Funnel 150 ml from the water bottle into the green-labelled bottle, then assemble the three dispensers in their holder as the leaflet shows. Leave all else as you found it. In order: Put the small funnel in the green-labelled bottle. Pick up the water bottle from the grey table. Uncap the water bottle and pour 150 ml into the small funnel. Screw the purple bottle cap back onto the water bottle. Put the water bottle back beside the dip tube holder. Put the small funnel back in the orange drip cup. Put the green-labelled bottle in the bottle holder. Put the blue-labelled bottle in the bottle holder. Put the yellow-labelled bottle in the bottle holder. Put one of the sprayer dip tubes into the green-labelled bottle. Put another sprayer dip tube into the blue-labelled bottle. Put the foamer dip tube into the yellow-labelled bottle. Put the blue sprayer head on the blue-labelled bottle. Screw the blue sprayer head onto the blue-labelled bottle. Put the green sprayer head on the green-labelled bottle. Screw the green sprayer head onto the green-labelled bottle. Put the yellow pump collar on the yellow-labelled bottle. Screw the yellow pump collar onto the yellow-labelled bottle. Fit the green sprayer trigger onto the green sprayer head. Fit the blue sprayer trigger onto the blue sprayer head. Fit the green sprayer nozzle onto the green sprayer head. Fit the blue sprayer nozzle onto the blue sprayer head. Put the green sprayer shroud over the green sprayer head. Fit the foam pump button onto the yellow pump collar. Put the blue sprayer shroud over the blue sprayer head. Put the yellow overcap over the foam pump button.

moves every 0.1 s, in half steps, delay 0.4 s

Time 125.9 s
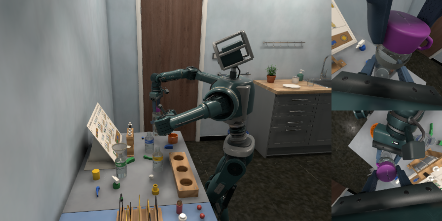C519 R482632631500600500460500408049e543576675 L479653634447547571580500560054e497615521

R502500501498608499500
R500500500498608499500
R501500498498608499500
R501500498498608499500
R501500498497610498500e503482492
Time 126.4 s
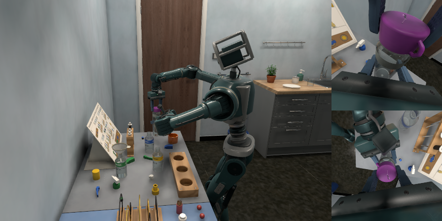C519 R482632631499600501410500457049e544574674 L479653634447547571580500560054e497615521

R501500498497610498500
R501500498497608498500
R499500497497608501500
R498500499497610501500
R498502499496610499500
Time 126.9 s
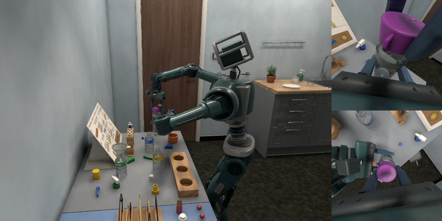C519 R483633631500600501415499553049e544570672 L479653634448548570580500560054e496614522

R498502499496608499500
R498500499496608502500
R498500499496608502500
R498500499496608502500
R498500499498610503500e507478490
